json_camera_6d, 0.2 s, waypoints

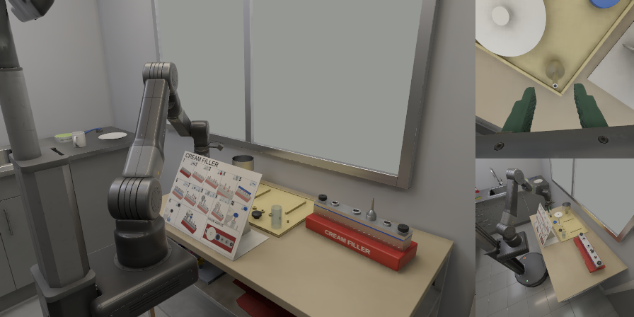R -154 83 1506, 3 95 32, -9 32 -94, 44. Base. Camera 665, -2 -95 -32
{"arm": {"position": [-0.154, 0.083, 1.506], "rotation": [0.996, -0.001, -0.094, -0.089, 0.317, -0.944], "gripper": 0.044}, "base": [0.000, 0.000, 0.000]}

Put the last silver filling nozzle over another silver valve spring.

{"arm": {"position": [-0.154, 0.093, 1.509], "rotation": [0.996, -0.001, -0.094, -0.089, 0.317, -0.944], "gripper": 0.044}, "base": [0.000, 0.000, 0.000]}
